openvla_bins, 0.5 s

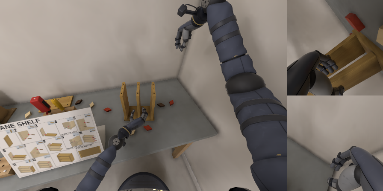R 198 -263 558, 0 68 73, -24 -71 66, 21, tips 15 29 124, 23 64 126, 6 65 125, -10 40 66, -22 39 60. L -32 100 651, 0 -74 68, -100 0 1, 41, tips 15 -18 124, 21 -75 125, 4 -75 125, -12 -76 121, -27 -78 109. Base. Head 0 47. Camera 670, 0 -68 -73

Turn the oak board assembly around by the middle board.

128 128 128 128 128 128 55 128 128 128 128 128 128 128 128 128 128 128 128 128 128 128 129 100 155 128 128 128 110 128 128 128 128 128 128 128 128 128 128 128 128 128 128 128 128 128 128 128 128
